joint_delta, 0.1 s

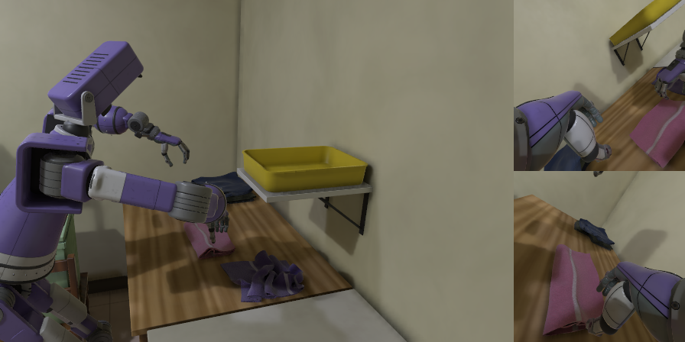R joints 108 28 -109 97 55 -26 32, 514 49 85, 8 12 -99, 52 84 14, 52, tips 15 14 124, 21 80 125, 4 80 125, -12 81 122. L joints 103 106 -76 131 79 -38 19, 428 350 282, 26 -6 -96, -93 24 -26, 42, tips 15 -18 124, 21 -76 125, 4 -76 125, -13 -77 122. Torso joints 426. Base. Camera 184 -1165 731, 35 89 -30, 93 -36 4

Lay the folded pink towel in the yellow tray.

R562469403450762613249501t500500500i500500500m500500500r500500500 Lt500499500i500500500m500500500r500500500 B500500500
